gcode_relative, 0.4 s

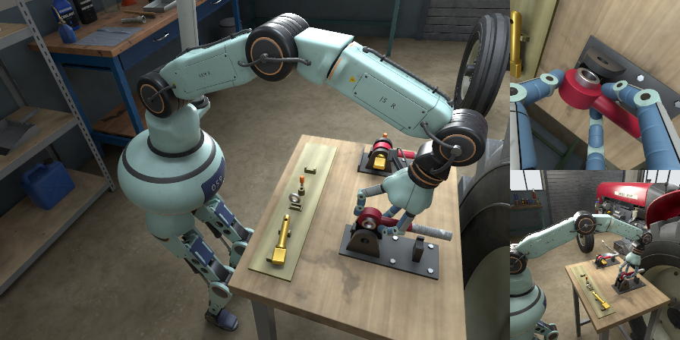R 548 -134 93, -36 -1 -93, 93 -1 -36, 36, tips 0 -47 146, 12 9 145, -12 9 145. Base. Camera 520 -659 671, -33 68 -65, 93 37 -9

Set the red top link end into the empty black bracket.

G91 G1 X-0.2 Y-0.3 Z-23.7 A0.0 B0.0 C0.0 S20.9
